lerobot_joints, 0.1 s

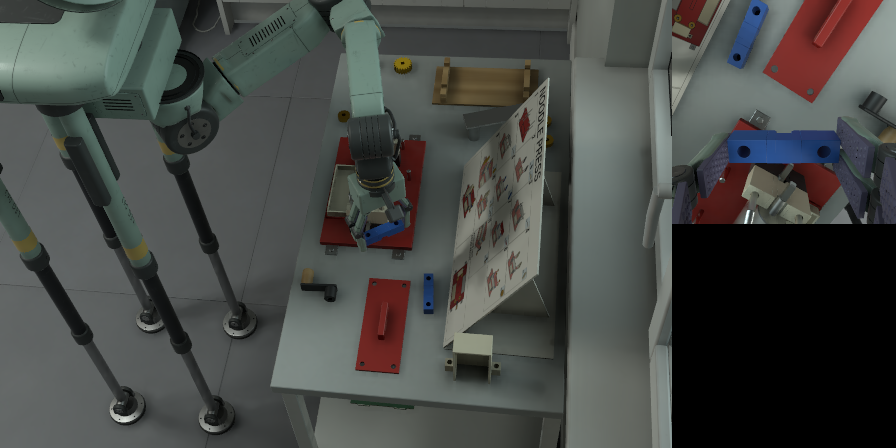R joints -40 109 79 116 69 91 -20, 615 -157 133, 0 0 -100, -85 -53 0, 77. Torso joints 619. Base. Camera 840 -1179 1560, -17 57 -80, 98 15 -11
{"j1.pos": -39.6, "j2.pos": 108.7, "j3.pos": 79.1, "j4.pos": 116.0, "j5.pos": 68.7, "j6.pos": 90.8, "j7.pos": -20.1, "grip.pos": 64, "t1.pos": 618.7, "forward.pos": 0.0, "left.pos": 0.0, "turn_left.pos": 0.0}

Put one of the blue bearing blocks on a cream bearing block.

{"j1.pos": -46.4, "j2.pos": 106.7, "j3.pos": 73.0, "j4.pos": 120.5, "j5.pos": 66.9, "j6.pos": 95.6, "j7.pos": -3.5, "grip.pos": 56, "t1.pos": 619.4, "forward.pos": -0.1, "left.pos": 0.2, "turn_left.pos": 0.0}
